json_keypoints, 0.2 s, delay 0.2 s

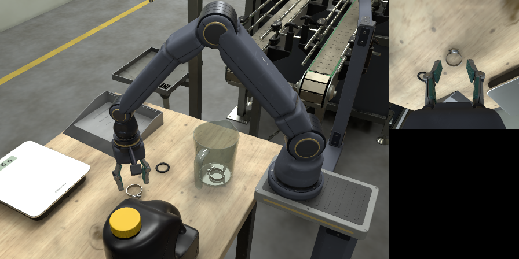R 488 152 43, -1 0 -100, 64 77 0, 55. Camera -18 732 782, 39 -70 -60, -88 -48 0
{"arm": {"points": [488.8, 151.7, 162.5, 464.0, 123.3, 42.5, 512.4, 180.8, 42.5]}}

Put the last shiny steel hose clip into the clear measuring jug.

{"arm": {"points": [488.1, 151.6, 136.0, 463.5, 123.3, 16.0, 511.9, 180.8, 16.1]}}
